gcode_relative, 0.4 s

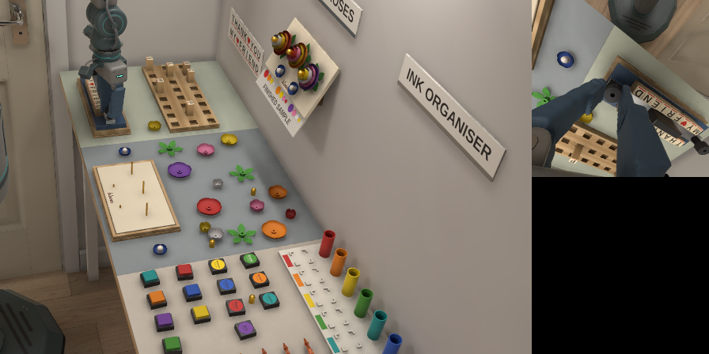R 433 -36 915, 0 0 -100, -3 100 0, 24. Base. Camera -222 -1349 1886, 54 57 -62, 79 -60 13

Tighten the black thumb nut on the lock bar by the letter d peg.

G91 G1 X9.0 Y-4.8 Z0.0 A0.1 B0.2 C-50.0 S0.0
